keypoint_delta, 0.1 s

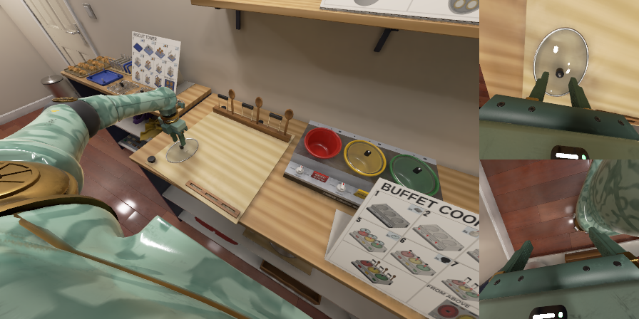R 303 904 -200, -13 97 -22, -87 0 49, 110. L -275 541 563, -1 100 0, 85 1 -53, 40. Base. Head 30 50. Camera 1461, 0 77 64, 100 0 0

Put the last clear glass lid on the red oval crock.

R500500500 L499521500501500499503501502 B500500500
